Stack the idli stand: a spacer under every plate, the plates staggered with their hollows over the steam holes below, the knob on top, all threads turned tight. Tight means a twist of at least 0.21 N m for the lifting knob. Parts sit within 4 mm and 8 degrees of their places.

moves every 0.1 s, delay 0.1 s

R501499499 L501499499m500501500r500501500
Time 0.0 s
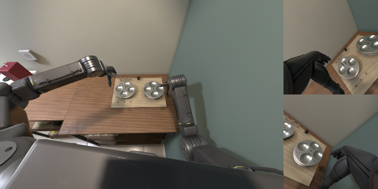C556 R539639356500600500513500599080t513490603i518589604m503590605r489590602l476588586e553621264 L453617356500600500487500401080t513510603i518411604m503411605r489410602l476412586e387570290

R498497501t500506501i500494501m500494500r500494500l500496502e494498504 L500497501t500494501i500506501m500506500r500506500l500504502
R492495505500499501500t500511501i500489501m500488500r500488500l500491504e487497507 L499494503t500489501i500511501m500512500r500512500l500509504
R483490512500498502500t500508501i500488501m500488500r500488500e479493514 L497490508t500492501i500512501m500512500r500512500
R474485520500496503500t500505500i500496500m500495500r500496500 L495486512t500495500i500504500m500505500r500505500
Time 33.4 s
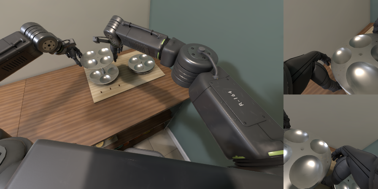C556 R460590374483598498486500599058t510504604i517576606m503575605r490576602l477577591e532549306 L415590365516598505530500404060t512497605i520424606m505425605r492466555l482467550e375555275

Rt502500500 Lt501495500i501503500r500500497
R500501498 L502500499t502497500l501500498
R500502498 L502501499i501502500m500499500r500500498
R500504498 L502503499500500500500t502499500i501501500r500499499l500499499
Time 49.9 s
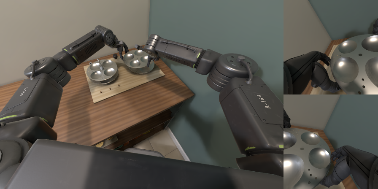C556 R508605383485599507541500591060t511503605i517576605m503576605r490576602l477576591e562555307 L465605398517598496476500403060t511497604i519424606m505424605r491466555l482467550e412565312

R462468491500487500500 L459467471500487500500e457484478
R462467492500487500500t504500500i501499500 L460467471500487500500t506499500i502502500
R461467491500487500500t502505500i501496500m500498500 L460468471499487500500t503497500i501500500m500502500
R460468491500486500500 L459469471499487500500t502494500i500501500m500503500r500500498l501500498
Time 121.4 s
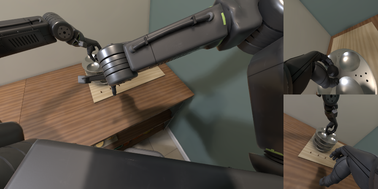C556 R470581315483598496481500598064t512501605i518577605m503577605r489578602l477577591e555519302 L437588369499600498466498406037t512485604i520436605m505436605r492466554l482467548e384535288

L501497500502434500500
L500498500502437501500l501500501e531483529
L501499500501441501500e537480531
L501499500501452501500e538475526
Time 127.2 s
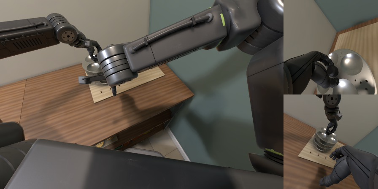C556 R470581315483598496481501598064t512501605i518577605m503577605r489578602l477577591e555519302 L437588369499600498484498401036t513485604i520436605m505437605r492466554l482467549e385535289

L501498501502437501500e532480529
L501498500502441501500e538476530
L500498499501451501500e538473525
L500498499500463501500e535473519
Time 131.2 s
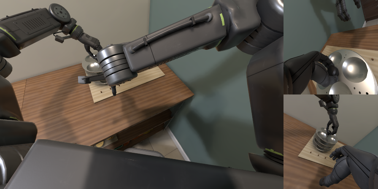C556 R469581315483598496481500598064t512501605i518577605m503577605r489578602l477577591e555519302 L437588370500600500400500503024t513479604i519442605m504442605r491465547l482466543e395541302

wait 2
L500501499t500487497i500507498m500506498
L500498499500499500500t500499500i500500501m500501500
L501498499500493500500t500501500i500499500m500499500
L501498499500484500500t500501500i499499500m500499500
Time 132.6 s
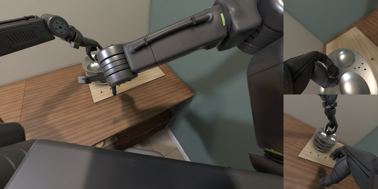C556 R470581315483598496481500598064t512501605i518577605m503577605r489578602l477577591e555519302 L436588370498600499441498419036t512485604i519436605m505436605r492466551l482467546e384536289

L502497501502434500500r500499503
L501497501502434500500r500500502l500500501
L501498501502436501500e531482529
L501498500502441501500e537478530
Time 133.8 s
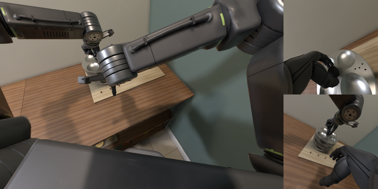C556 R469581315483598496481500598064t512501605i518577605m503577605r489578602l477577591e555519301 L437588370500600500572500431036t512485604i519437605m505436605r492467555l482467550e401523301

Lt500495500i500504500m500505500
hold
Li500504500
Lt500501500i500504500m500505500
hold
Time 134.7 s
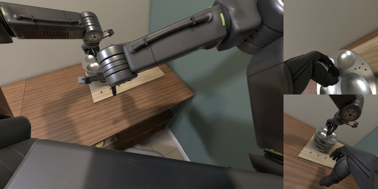C556 R469581315483598496481500598064t512501605i518577605m503577605r489578602l477577591e555519301 L437588370500600500572500431026t512481604i520442605m506442605r492466554l482467549e401523301

L501505499t503474491i498514496m499514494r500500498l501499498
L500506499500504500500m500514495r500500498
L500506499500511500500r500500498l500500498
L500505499499523500500r500500498l500500498e486504490
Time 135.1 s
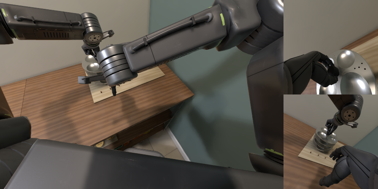C556 R469581315483598496481500598064t512501605i518577605m503577605r489578602l477577591e555519302 L437588370500600501571500429024t512480604i520442605m505443605r492466552l482466547e401524302

L501505499499536500500
L501505499499548500500t502475491m499513495r500500498l500500498e466524478
L501505499500557500500e461534474
L500505498500562500500
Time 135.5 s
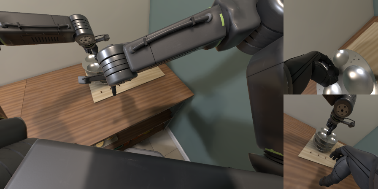C556 R469581315483598496481500598064t512501605i518577605m503577605r489578602l477577591e555519302 L437588370500600499536499407024t513479604i520442605m505443605r492466550l482466545e394526297

L500505498500565500500t501475492r500499499l500499499
L500505498501566500500
L500505499501567499500
L500505499501566499500
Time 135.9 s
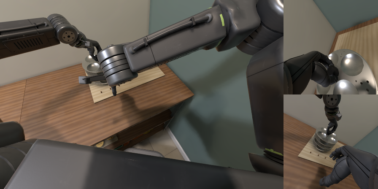C556 R469581315483598496481500598064t512501605i518577605m503577605r489578602l477577591e555519302 L437589370499600499464498407024t513479604i519442605m504443604r492466548l482466544e385535289

L500505499501566499500r500499499l500499499
L500505499501565499500
L500505499500562498500e525511532
L500504499500554498500e528505532
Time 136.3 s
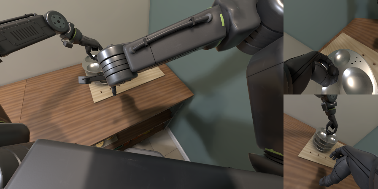C556 R469581315483598496481500598064t512501605i518577605m503577605r489578602l477577591e555519302 L436589370498600500411498455024t513479604i519442605m504443604r492465547l482465543e386541293

L501504499500544499500e527502527
L501504499500530499500
L500504499500517500500
Lt500475492m501512496r499499499
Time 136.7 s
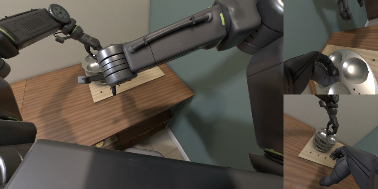C556 R469581315483598496481500598064t512501605i518577605m503577605r489578602l477577591e555519302 L437588370500600500400500500024t513479604i519442605m504443604r492465547l482465543e394541301

hold
hold
hold
L500501499t500487497i499507498m500507498
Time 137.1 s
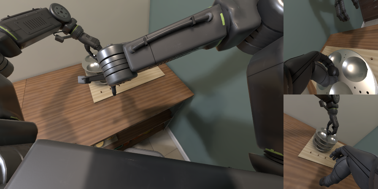C556 R469581315483598496481500598064t512501605i518577605m503577605r489578602l477577591e555519302 L437588370500600500400500504024t512479604i520442605m505443605r491464547l481464543e395541303

L500498499500499500500t501500500i499500500m500501500
L501498499500493500500t500501500i500499500m500499500
L501498499500484500500t500501500i500499500m500499500
L500499498500471500500t500502500i500498500m500498500
L500499498500458500500t500502500i500498500m500498500e477493475
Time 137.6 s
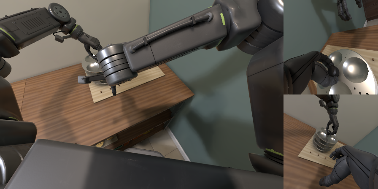C556 R469581315483598496481501598064t512501605i518577605m503577605r489578602l477577591e555519301 L437588370500600500400500494029t512482604i520440605m505440605r491464547l481464543e392541299

L501499498500447500500t500504500i500496500m500496500
L501498498501440500500
L502498498501437499500m500499500r500500501
L503498498501435499500i500501500l500501501
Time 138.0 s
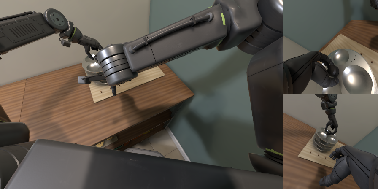C556 R470581315483598496481500598064t512501605i518577605m503577605r489578602l477577591e555519301 L436588370498600499416498445035t512485604i520436605m505437605r491464547l481464543e386538292

L503498498501435499500i500501500r500502505l500501503e499490495
L502498499502434499500t501500500r500501503l500501504e506494506
L501497501502434500500m500499500r500501506
L501498501502434500500l501501504
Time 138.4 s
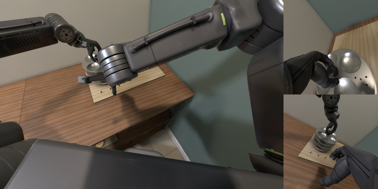C556 R470581315483598496481501598064t512501605i518577605m503577605r489578602l477577591e555519302 L437588369500600498484498401036t512486604i520437605m505437605r491465551l481466546e386534290

L501498501502436501500r500501504e532482530
L501499500502441501500r500500502e538474530
L501498500501451501500r500500501e540469525
L500498499501463501500l500500501e536471519
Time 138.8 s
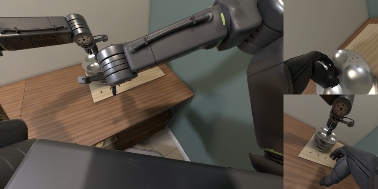C556 R470581315483598496481500598064t512501605i518577605m503577605r489578602l477577591e555519301 L437588370501600499545499411036t513486604i520437605m505436605r491466555l482467549e393530297

L499498499500477501500
hold
hold
hold
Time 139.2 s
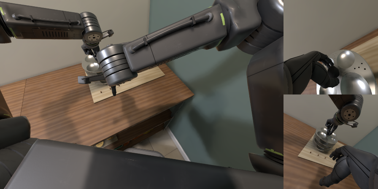C556 R469581315483598496481500598064t512501605i518577605m503577605r489578602l477577591e555519301 L437588370500600500572500430036t513486604i520437605m505436605r491466555l482467550e401522301

hold
hold
Lt500495500i500505500m500505500
hold
Li500505500m500505500
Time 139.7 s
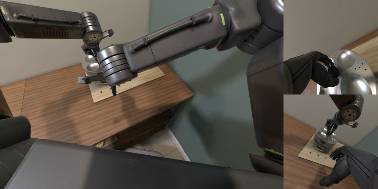C556 R469581315483598496481500598064t512501605i518577605m503577605r489578602l477577591e555519301 L437588370500600500572500431032t513484604i520439605m505438605r491466555l482467550e402522301

Lt500501500i500505500m500505500
Li500501500m500505500
Lt500499500m500501500
L502499498t501488498i499505499m500504498r500500499l501500499
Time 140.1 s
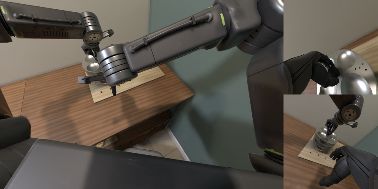C556 R469581315483598496481500598064t512501605i518577605m503577605r489578602l477577591e555519301 L437588370500600500572500431029t513484604i520442606m505443606r491466555l482467550e402522301

Lt502478495i499510497m500509496r500500497l501500498
Lt501481495
Lt501482495i499511497m500511496l500500498
L501501499r500500498l500500498
L501504499t502482495r500500498
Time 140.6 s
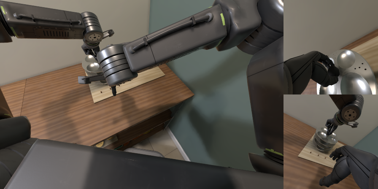C556 R469581315483598496481500598064t512501605i518577605m503577605r489578602l477577591e555519301 L437588370500600500572500431025t512480604i520442605m506443605r491466552l482467547e402522301

L501506499500504500500r500500498l501500498
L501505499500511500500t502479494i498512497m499511496r500500498
L501505499500523500500t503477493i498513496m499513495r500500498l500499498e486504490
L501505499499536500500t503475492i498515496m499514495r500499498e475511483
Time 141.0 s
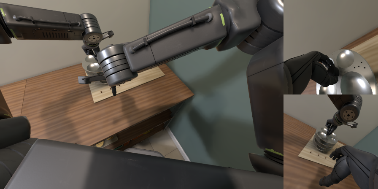C556 R469581315483598496481500598064t512501605i518577605m503577605r489578602l477577591e555519302 L437589370500600500567500426025t513480604i520443605m505443605r492466550l482466545e401523302

L501505498499548500500r500499498l500500498e464528478
L501505498500557500500i498514496l500499498e458542474
L500505498500563500500r500499499
L500505498501565500500
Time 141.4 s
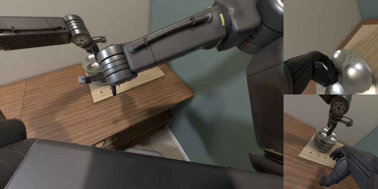C556 R470581315483598496481500598064t512501605i518577605m503577605r489578602l477577591e555519302 L437589370500600499510499401024t513480604i520443605m505443605r492465548l482465543e388533293

L500505498501566500500
L500505498501566500500
L500504499501566500500
L500504499500566499500
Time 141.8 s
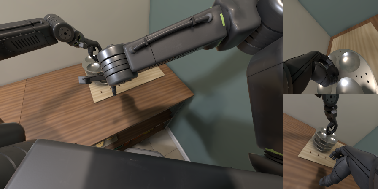C556 R470581315483598496481500598064t512501605i518577605m503577605r489578602l477577591e555519302 L437589370499600499447498415024t513480604i520443605m505443605r492465548l482465543e384538289

L500504499500565499500
L500504498500562498500e525508532
L500504498500555498500t500475491m500512495r500499499e528504531
L500504498500544498500
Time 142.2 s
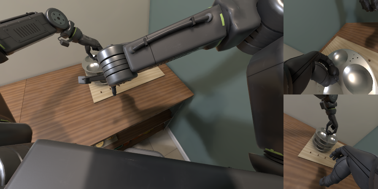C556 R469581315483598496481500598064t512501605i518577605m503577605r489578602l477577591e555519302 L436589370499600500403499478024t515480604i520443605m504444605r492464547l482465542e390541298

L500504498500530499500
L500504498500517500500
hold
hold
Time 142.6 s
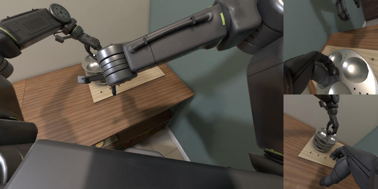C556 R469581315483598496481500598064t512501605i518577605m503577605r489578602l477577591e555519302 L437588370500600500400500503024t515480604i520443605m504444605r492464547l482465542e395542302

hold
Lt498475492m501512496
L500503498t498481494i499511497m500509497
L500501498t499493499i499504499m500503499
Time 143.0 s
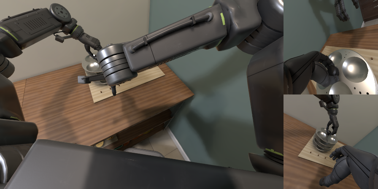C556 R469581315483598496481500598064t512501605i518577605m503577605r489578602l477577591e555519302 L437588370500600500400500504024t514480604i520443605m505443605r492464547l482465542e395542303

L500498498500499500500t501500500i500499500m499500500
L500497498500493500500t501501500i500499500m500499500
L500497498500484500500t501502500i500498500m500499500
L500498498500470500500t500502500i500498500m500498500
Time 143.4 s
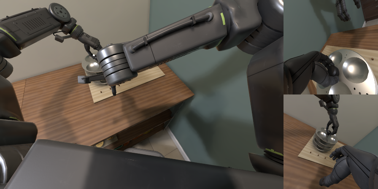C556 R469581315483598496481501598064t512501605i518577605m503577605r489578602l477577591e555519301 L437588370500600500400500497028t514482604i520440605m504441605r492464547l482465542e394542301

L500498498500457500500t500504500i500496500m500496500r500501501l500501501e477493475
L501499499500446500500t499503500m501495500l501502502
L501499498501439500500r500502505l500501503
L502499498501436499500t499501500m501499500r500501503l500501503
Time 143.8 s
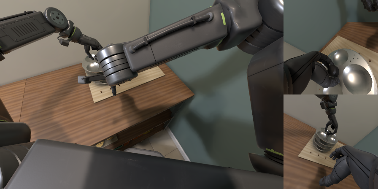C556 R470581315483598496481500598064t512501605i518577605m503577605r489578602l477577591e555519301 L436588370498600499412498452035t514485604i520437606m504437605r492465548l482466544e388540294

L503498498501435499500t499500500r500501506l500501505
L503498499502434499500
L503498500502433499500
L502497500502432500500r500500502
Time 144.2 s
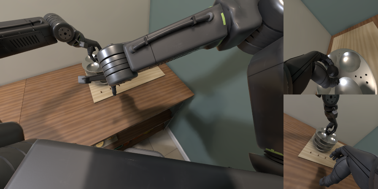C556 R470581315483598496481500598064t512501605i518577605m503577605r489578602l477577591e555519302 L437589369499600498468498405036t513485604i520436606m505436605r492466554l482467549e384536288

L501497501502433500500l500500501
L500498501502435501500e533481530
L501499500501440501500e541474531
L501498499501450501500e542469526
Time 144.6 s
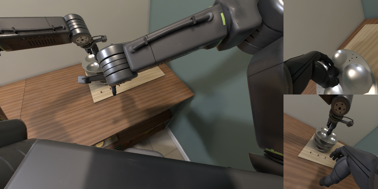C556 R470581315483598496481500598064t512501605i518577605m503577605r489578602l477577591e555519301 L437588370501600499541499409036t513485604i520436606m505436605r492466555l482467550e391531295

L500498499501462501500e538471519
L500498499500477501500
L499498499500488501500
hold
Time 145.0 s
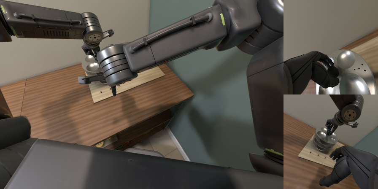C556 R469581315483598496481500598064t512501605i518577605m503577605r489578602l477577591e555519301 L437588370501600500574500432036t513485604i520436606m505436605r492466555l482467550e402522301

hold
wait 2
Lt500495500i500506500m500505500
hold
Li499506500m500505500
